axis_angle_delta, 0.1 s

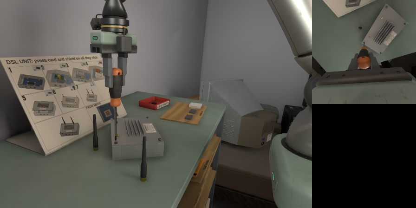R 547 205 222, 0 0 -100, -26 -96 0, 31. Base. Camera 228 651 322, 39 -88 -28, -91 -42 4

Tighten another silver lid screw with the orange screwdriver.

position: -0.1 -0.1 0.9; rotation: 0.00 0.00 1.00 4.5; gripper: 2.2
